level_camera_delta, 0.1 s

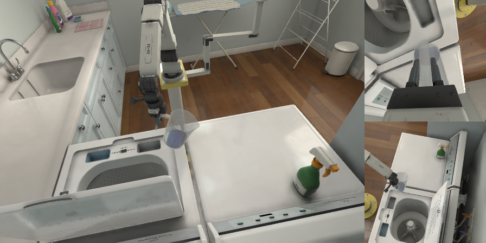R -157 604 626, 2 100 0, 17 0 99, 22. Camera 773, -7 70 71, 100 10 0

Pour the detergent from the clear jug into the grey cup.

R443495503501496507478
